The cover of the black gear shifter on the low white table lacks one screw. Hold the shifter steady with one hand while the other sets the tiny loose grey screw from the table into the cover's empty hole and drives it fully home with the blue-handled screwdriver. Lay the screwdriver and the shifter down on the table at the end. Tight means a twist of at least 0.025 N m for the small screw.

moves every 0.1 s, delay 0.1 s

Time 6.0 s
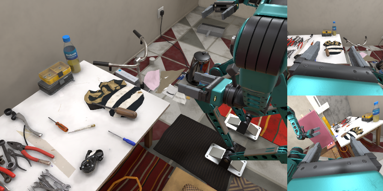C546 R576617485429514431437530572094e683610493 L536624386423519561563519575094e550551327

hold
R500503500 L500503500
R500509500e500509500 L500509500e500509500
R500513500e500515500 L500513500e499514500
R500512500e500514500 L500512500e499512500
R500506500e500507500 L500506500
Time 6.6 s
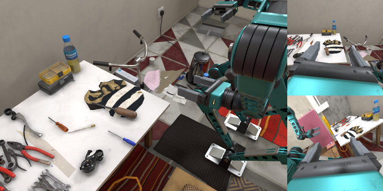C546 R576622485429514431437530572094e683615493 L536629386423519561563519575094e550555327

hold
hold
R500500500 L494504498500498498474
L486510495500495495500
L477516491500491492500
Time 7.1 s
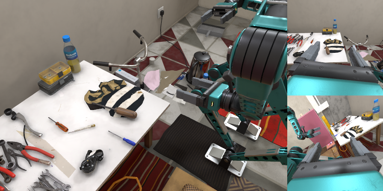C546 R576622485429514431437530572094e683615493 L534630385422520559562517576094e550556327

L469522488500487489500
L460529484500483486500
L454533482500481484500
L452534480501479484500
L453534480501478485500
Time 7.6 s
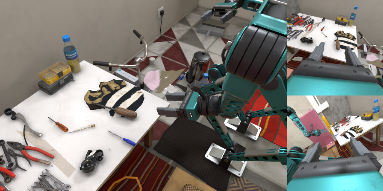C546 R576622485429514431437530572094e683615493 L511647376415542532536503593068e549557329

L454534480500477487500
L453534480500476487500
L454534480500476488500
L456532480500477490500
L461528482499479491500
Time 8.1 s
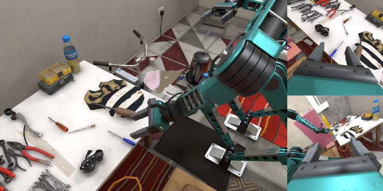C546 R576622485429514431437530572094e683615493 L487664366420559499496498600068e548567332

L468524486499482493500
L477517490499487495500
L486511493499492497500
L494505496500496498500
L499502499
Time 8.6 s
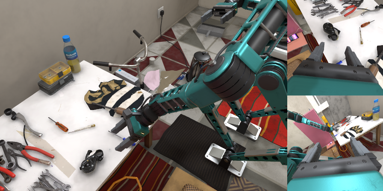C546 R576622485429514431437530572094e683615493 L474674360429567479471500596068e546579340

hold
L500500500
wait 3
L498502498
L495505497499499500500
L491508496
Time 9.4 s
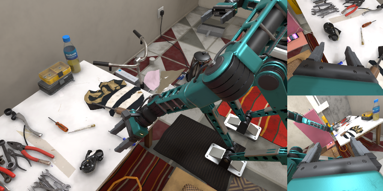C546 R576622485429514431437530572094e683615493 L473675359429567478470500595068e546581341

L488511493500499500500
L485514491
L483516491500499501500
L484516492
L485514493
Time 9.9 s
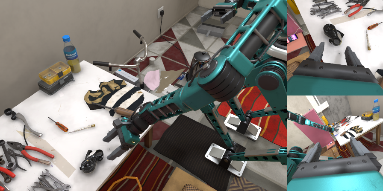C546 R576622485429514431437530572094e683615493 L464683355429567477468500595068e545589349

L487511494
L489510496
L491508497
L494507498
L496504498
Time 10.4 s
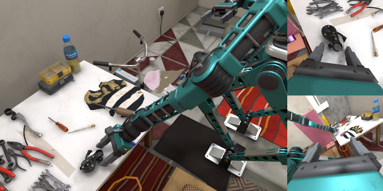C546 R576622485429514431437530572094e683615493 L459688352429567477469500595068e544595359

L497502499
L498501500
hold
hold
L500500500500500500460
L500500500500500500460
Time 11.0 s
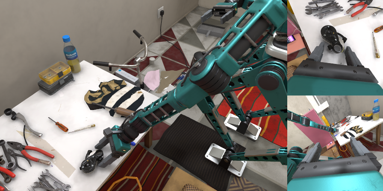C546 R576622485429514431437530572094e683615493 L458689352429567476468500595068e544596361

L500500500500500500460
L500500499500500500460
L500500499500499500490
L500500499500499500490
L500500500500500500490
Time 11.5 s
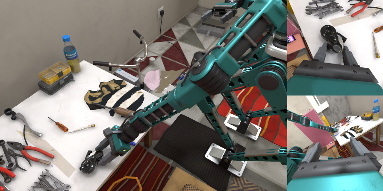C546 R576622485429514431437530572094e683615493 L458689352429567476468500595051e544596361

hold
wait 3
R499502500501499501472 L501497501
R497504499503498502500 L502492501
R495507499506496503500 L503485501
R494510499508495504500 L505480502501500500500
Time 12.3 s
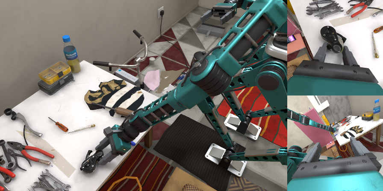C546 R576623485430514430435528571090e682616493 L458687352429567476468500595051e544594358

R492513499509494505500 L509477505503498499500
R491515498511492507500 L512476509506496499500
R490515499512491508500 L514479514511493498500
R490515498512491507500 L516482519515490497500
R490516498511491507500 L518486523519487497500
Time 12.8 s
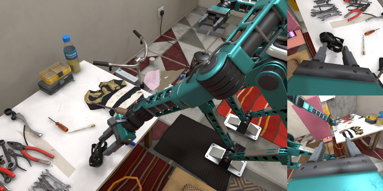C546 R571630484437520425424506565066e674617498 L464676356432570479462491592050e544582344

R490517499511491508500 L520489526521485496500
R490516499511491508500 L521490527521484495500
R490515498511491508500 L522490527521483495500
R490516498510491508500 L521490527521482494500
R491516499509491508500 L521491527520482493500
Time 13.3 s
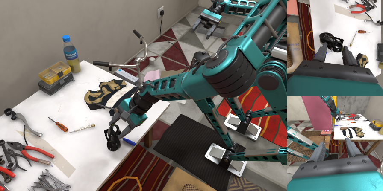C546 R566639483447528419415482549066e664617503 L475669370443581490437464569050e545574338

R492513499508491507500 L521491527519482493500
R493511499507493506500 L521491527518481492500
R495508500505495504500 L521492527518481491500
R497505500503497502500 L522492527517481491500
L522492527516480490500
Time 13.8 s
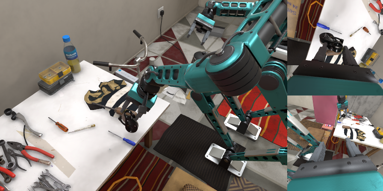C546 R561646483456533416412465532066e654616506 L488664387458591505412459522050e545570335

R500501500 L522493527515480489500
R500500500500500500500 L522493527514480489500
R500500500 L522493526514480488500
L522494526513480487500e499502502
L522494527512480487500
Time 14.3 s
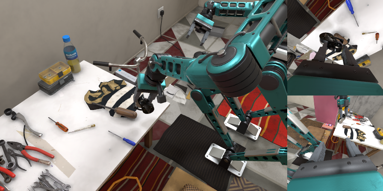C546 R561646483457533416412464531066e654616506 L501660401474595518405479476050e545571336

L522494527511480487500
L523494526510479486500
L523495527509479485500
L522495526509480484500
L522495526508480483500
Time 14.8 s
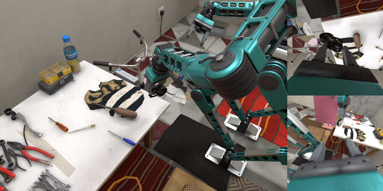C546 R561646483457533416412464531066e654616506 L512657415489595528419508442050e546576338

L522495527507480483500
L522496527506480483500
L522496526505480482500
L522496526504481482500
L522497526504481481500
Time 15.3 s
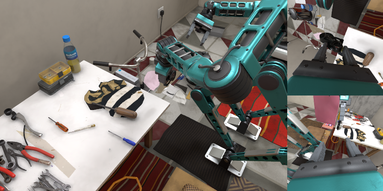C546 R561646483457533416412464531066e654616506 L524655430507592539454538420050e548585343

L523497526503481480500
L523497526502481480500
L522498526501482480500
L522498526500483480500
L522498526499483479500
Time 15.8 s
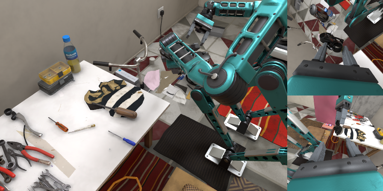C546 R561646483457533416412464531066e654616506 L536653444524584549502550413050e551595350

L522498525498484479500
L519499522498486481500
L515499518499488485500
L511499513499491489500
L508499508499495492500
